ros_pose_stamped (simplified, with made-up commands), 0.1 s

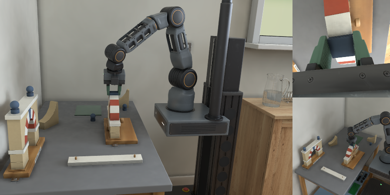R 423 100 201, 0 -26 -96, -100 0 0, 39. Base. Camera 504 1375 510, -18 -95 -25, -98 17 5
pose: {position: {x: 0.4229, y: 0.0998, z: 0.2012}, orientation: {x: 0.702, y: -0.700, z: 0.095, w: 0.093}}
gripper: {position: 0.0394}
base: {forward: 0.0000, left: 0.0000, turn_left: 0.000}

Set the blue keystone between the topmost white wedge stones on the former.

pose: {position: {x: 0.4228, y: 0.1004, z: 0.2002}, orientation: {x: 0.701, y: -0.700, z: 0.098, w: 0.094}}
gripper: {position: 0.0544}
